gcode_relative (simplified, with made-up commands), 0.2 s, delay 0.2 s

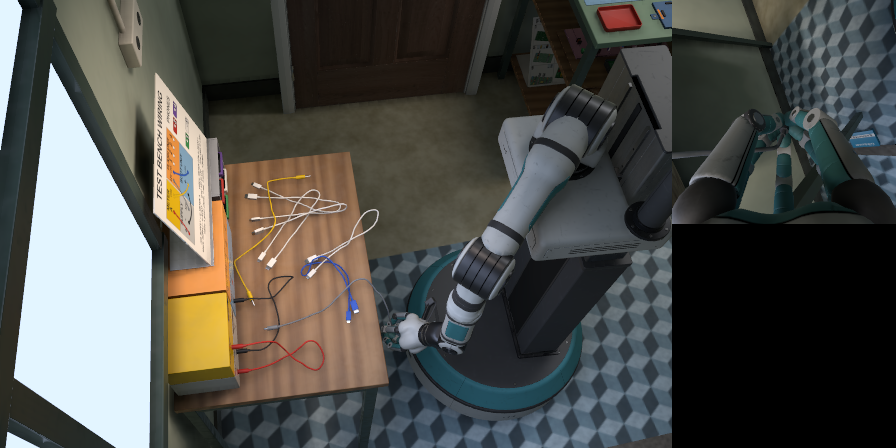R 421 144 611, 55 -40 -73, 2 89 -46, 6, tips 0 -10 146, 11 -4 146, 7 10 146, -6 9 146, -9 -3 146. Base. Camera 628 781 2360, -5 -49 -87, -99 11 0

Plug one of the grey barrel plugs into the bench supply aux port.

G91 G1 X-2.0 Y-0.1 Z37.2 A3.9 B0.7 C-4.4 S0.0
